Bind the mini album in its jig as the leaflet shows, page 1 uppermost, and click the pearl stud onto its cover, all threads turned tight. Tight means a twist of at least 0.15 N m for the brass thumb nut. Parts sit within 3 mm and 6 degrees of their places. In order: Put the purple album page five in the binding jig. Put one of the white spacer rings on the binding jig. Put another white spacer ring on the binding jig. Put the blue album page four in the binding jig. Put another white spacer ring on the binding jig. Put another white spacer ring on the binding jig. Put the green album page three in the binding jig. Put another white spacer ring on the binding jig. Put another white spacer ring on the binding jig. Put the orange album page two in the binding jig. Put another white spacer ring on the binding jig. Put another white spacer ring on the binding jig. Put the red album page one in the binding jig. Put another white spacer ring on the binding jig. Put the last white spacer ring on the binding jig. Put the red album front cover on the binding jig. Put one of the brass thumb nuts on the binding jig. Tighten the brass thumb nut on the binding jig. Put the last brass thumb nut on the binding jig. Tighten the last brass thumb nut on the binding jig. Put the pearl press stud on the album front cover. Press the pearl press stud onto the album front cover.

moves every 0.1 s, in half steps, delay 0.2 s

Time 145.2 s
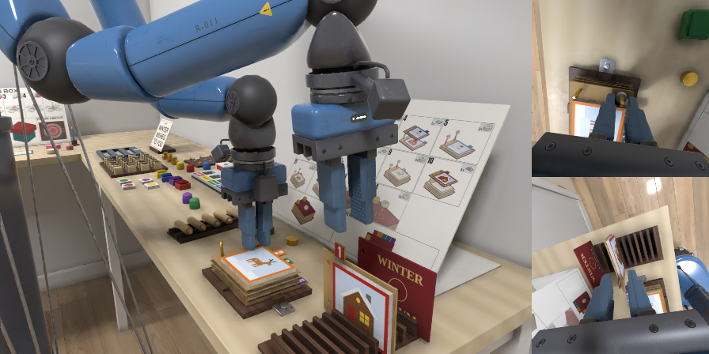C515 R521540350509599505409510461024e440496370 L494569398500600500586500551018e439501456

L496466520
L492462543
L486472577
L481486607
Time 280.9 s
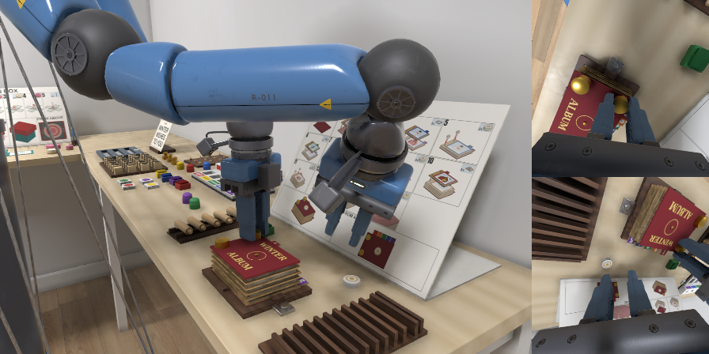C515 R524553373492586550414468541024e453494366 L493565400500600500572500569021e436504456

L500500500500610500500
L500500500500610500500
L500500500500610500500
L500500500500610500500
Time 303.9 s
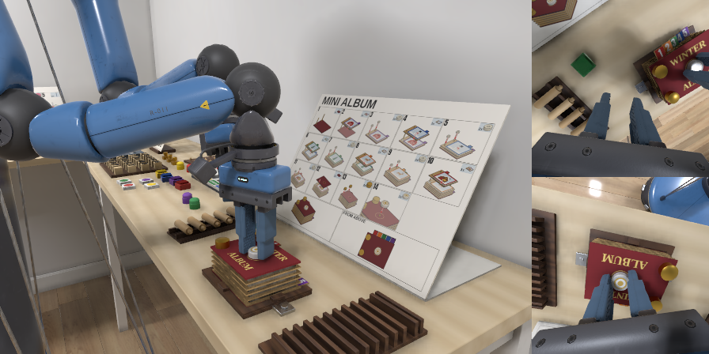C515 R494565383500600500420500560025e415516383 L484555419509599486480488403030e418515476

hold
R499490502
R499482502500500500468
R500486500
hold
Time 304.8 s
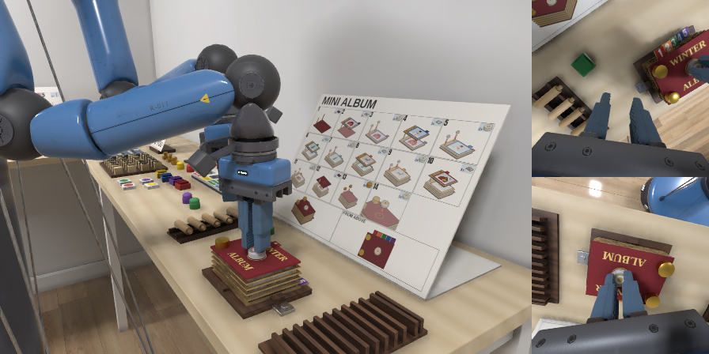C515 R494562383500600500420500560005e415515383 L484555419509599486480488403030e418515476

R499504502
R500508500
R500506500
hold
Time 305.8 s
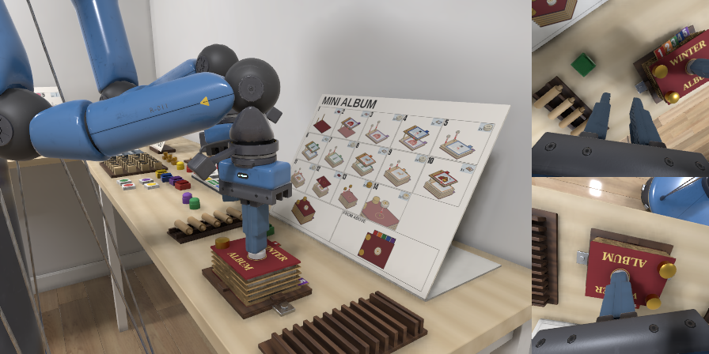C515 R494564383500600500420500560000e415515383 L484555419509599486480488403030e418515476

R498528499
hold
hold
R498518499
R498510499
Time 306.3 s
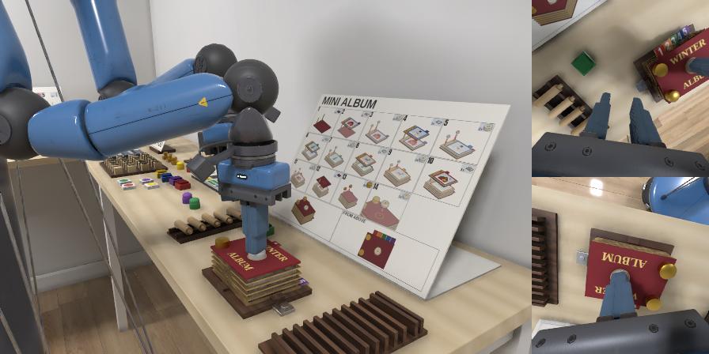C515 R494564383501600500420501560000e415515383 L483555419509599486480488403030e418515476

R500502500
R500494500500500500532
L500498500
R497496501
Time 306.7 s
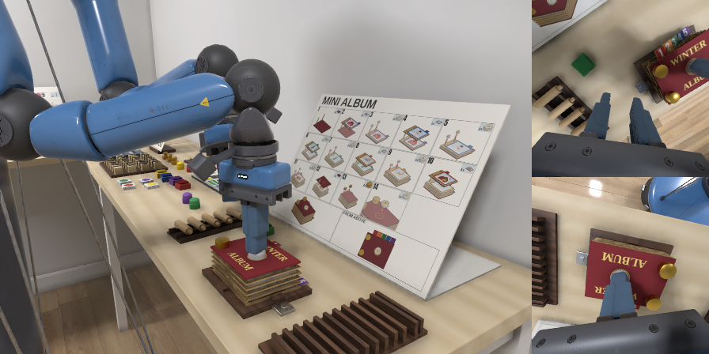C515 R494564383500600500420500560000e415516383 L484555419509599486480488403030e418515476

hold
hold
hold
R501502498
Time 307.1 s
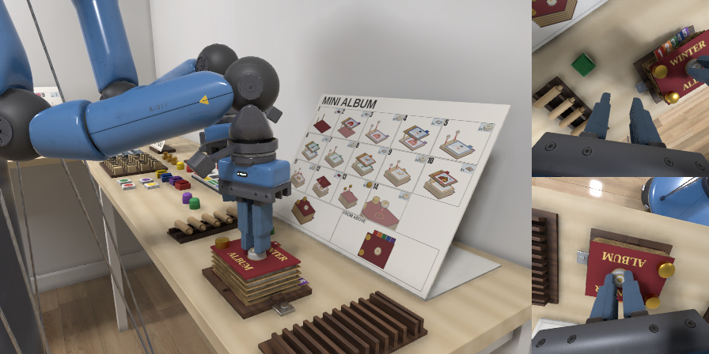C515 R494563383500600500420500560021e415516383 L484555419509599486480488403030e418515476

R501508498
R500514500
R499510502
hold
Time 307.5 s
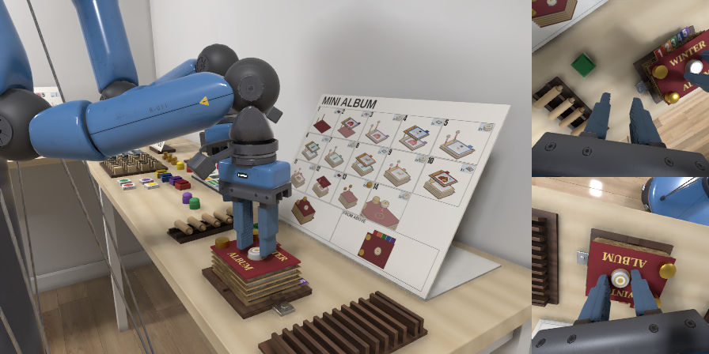C515 R494564383500600500420500560032e415516383 L484555419509599486480488403030e418515476

R500500500
R500500500500500500489
hold
hold
hold
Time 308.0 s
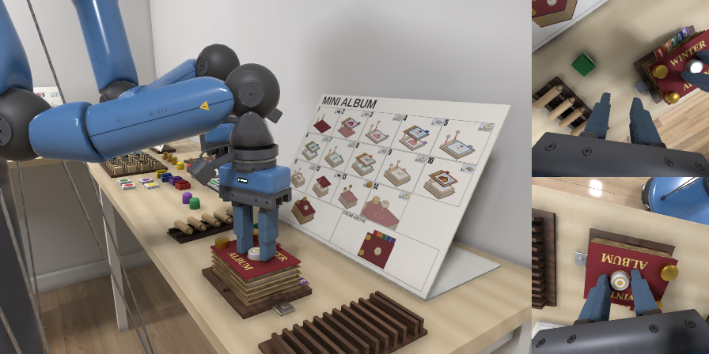C515 R494565383500600500420500560032e415516383 L484555419509599486480488403030e418515476

hold
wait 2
R498496499
R500494500
hold
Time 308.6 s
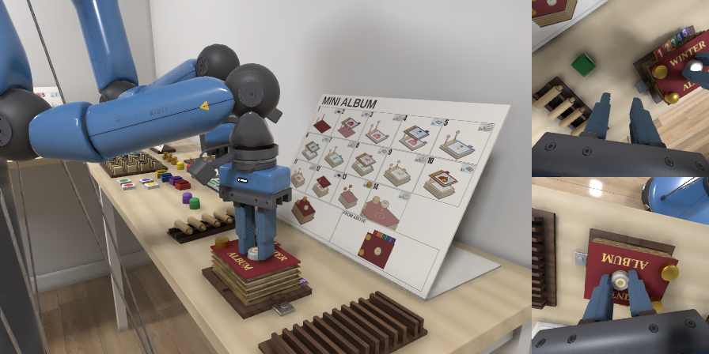C515 R494565383500600500420500560025e415516383 L484555419509599486480488403030e418515476

hold
hold
R498500499
R498504499502500501511
hold
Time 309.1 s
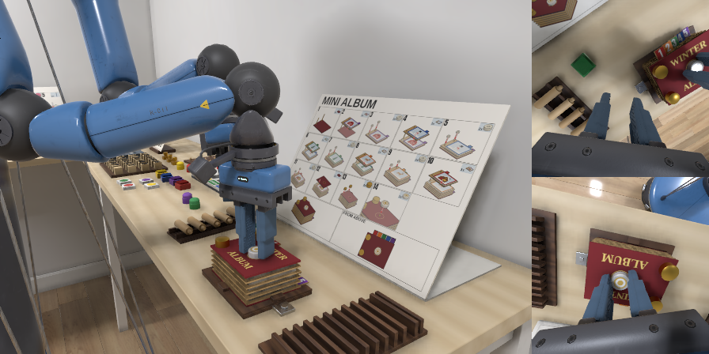C515 R494565383500600500420500560025e415516383 L484555419509599486480488403030e418515476

hold
hold
R500498500 L499500502
R500486500 L495500517504494502500
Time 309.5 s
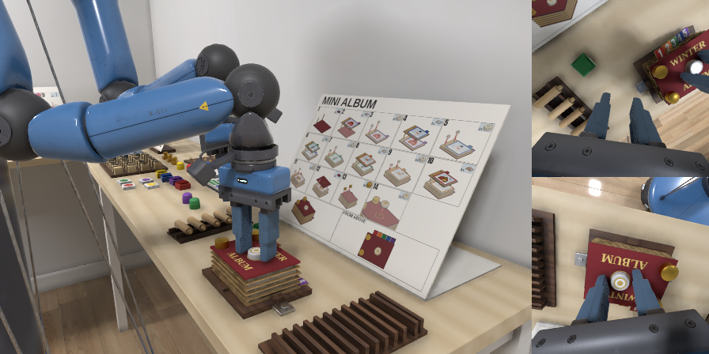C515 R494565383500600500420500560036e415516383 L484555419509599486480488403030e418515476

R494474500498502499500 L490500535506488500500
R471470496497510497500 L487500542506486500500
R445474492498518495500 L487502540504486500500
R415486486497526492500 L492500523503492499500
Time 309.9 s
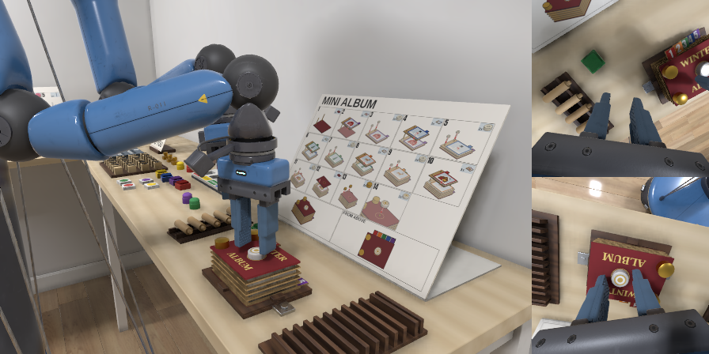C515 R493562383501600500421501561036e415516383 L483555424509599490485491401030e416516477

R391498480495530491500 L497500507
R384504477496534490500
R391504480498534490500
R419502485499524493500
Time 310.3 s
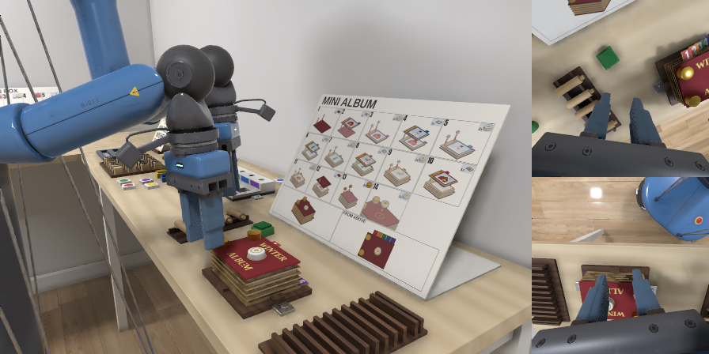C515 R473559379507600496435507576036e395518383 L481555428510599492490493401030e414517480

R452502491500514496500
R477502497
hold
L500500500
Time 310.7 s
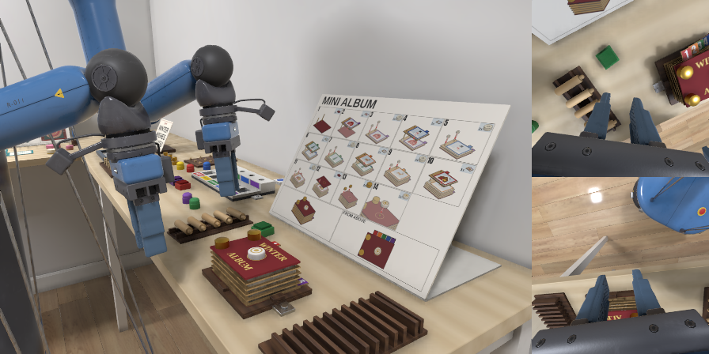C515 R457560377511599494449511585036e373516383 L481555428510599492490493401030e414516480

hold
hold
hold
hold
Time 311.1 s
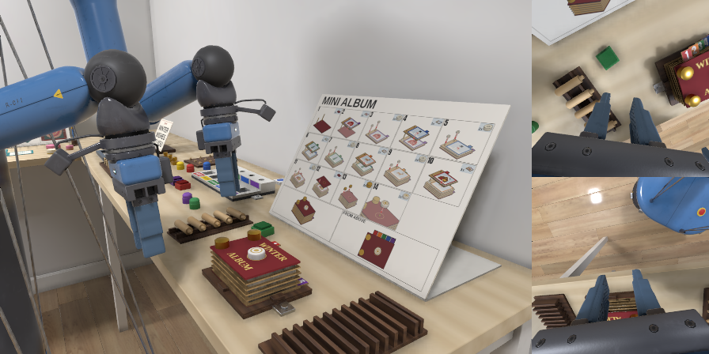C515 R457560377511599494449511585036e372515383 L481555428510599492490493401030e414516480

hold
hold
hold
hold
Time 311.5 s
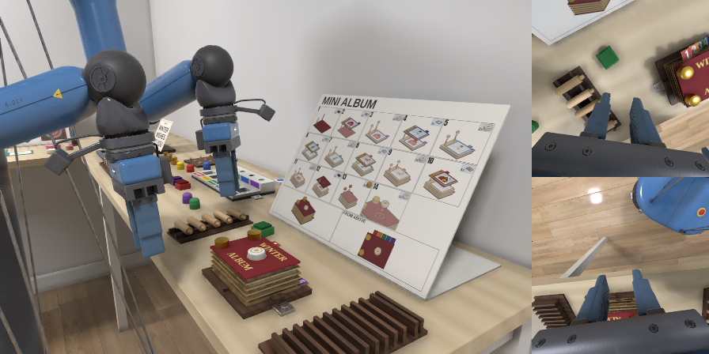C515 R457560377511599494449511585036e372515383 L481555428510599492490493401030e414517480

hold
hold
hold
hold
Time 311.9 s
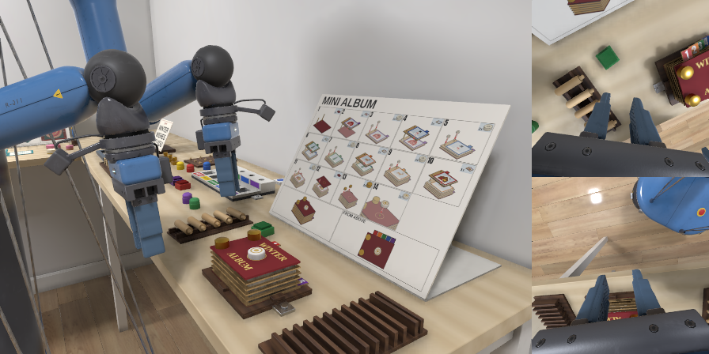C515 R457560377511599494449511585036e372515383 L481555428510599492490493401030e414517480

done
